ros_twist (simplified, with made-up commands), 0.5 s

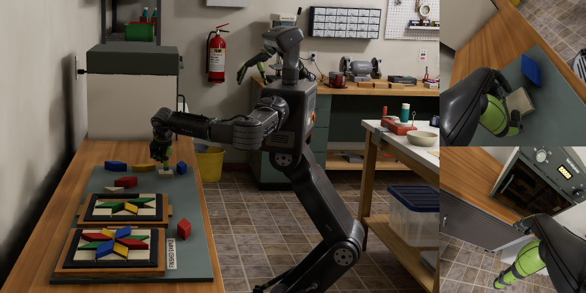R 249 -321 261, -1 0 -100, 97 26 -1, 96, tips 15 -12 123, 21 106 124, 4 106 125, -13 107 122, -28 104 102. L 359 391 38, -1 1 -100, -45 89 1, 22, tips 16 -21 106, 17 -72 108, 6 -44 74, -10 -41 66, -21 -39 60. Base. Camera -382 2107 615, 29 -92 -25, -95 -31 4

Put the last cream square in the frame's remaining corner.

right_twist: {linear: {x: 0.000, y: 0.001, z: 0.000}, angular: {x: 0.00, y: 0.00, z: 0.00}}
right_gripper: {position: 0.096}
right_thumb: {thumb_x: 0.000, thumb_y: 0.000, thumb_z: 0.000}
right_index: {index_x: 0.000, index_y: 0.000, index_z: 0.000}
right_middle: {middle_x: 0.000, middle_y: 0.000, middle_z: 0.000}
right_ring: {ring_x: 0.000, ring_y: 0.000, ring_z: 0.000}
right_little: {little_x: 0.000, little_y: 0.000, little_z: 0.000}
left_twist: {linear: {x: 0.000, y: -0.003, z: -0.006}, angular: {x: -0.01, y: 0.00, z: -0.01}}
left_gripper: {position: 0.021}
left_thumb: {thumb_x: 0.000, thumb_y: 0.000, thumb_z: 0.000}
left_index: {index_x: 0.000, index_y: 0.000, index_z: 0.000}
left_middle: {middle_x: 0.000, middle_y: 0.000, middle_z: 0.000}
left_ring: {ring_x: 0.000, ring_y: 0.000, ring_z: 0.000}
left_little: {little_x: 0.000, little_y: 0.000, little_z: 0.000}
cmd_vel: {linear: {x: 0.000, y: 0.000}, angular: {z: 0.000}}
